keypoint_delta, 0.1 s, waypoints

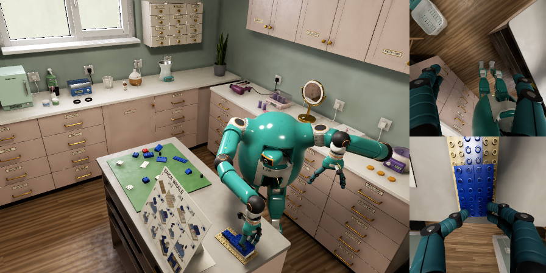R 243 1041 871, 0 100 1, 76 0 65, 32, tips 0 -25 144, 12 24 146, -12 25 146. L 608 841 1070, -1 100 0, -100 -1 8, 126, tips 0 75 145, 12 -74 147, -12 -74 147. Base. Camera 1105, 3 50 86, 100 -5 0

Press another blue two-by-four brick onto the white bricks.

R498506500486500485519499512t500488503i500512503m500508503 L499498498 B500500500
